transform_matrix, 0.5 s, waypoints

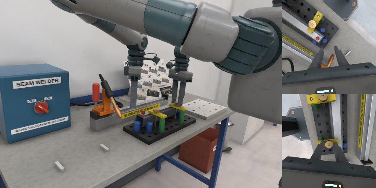R 453 -117 120, 0 0 -100, 96 -27 0, 39. L 494 155 157, 0 0 -100, -70 71 0, 44. Base. Camera -98 726 444, 67 -69 -28, -71 -71 6
right matrix: 0.268 0.963 -0.002 0.453 0.963 -0.268 0.002 -0.117 0.002 -0.002 -1.000 0.120; gripper: 0.039
left matrix: -0.713 -0.701 0.000 0.494 -0.701 0.713 0.001 0.155 -0.001 0.001 -1.000 0.157; gripper: 0.044
base: 0.000 0.000 0.000

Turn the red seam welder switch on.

right matrix: 0.261 0.965 -0.002 0.453 0.965 -0.261 0.001 -0.117 0.000 -0.002 -1.000 0.120; gripper: 0.000
left matrix: -0.713 -0.701 0.000 0.494 -0.701 0.713 0.002 0.155 -0.001 0.001 -1.000 0.157
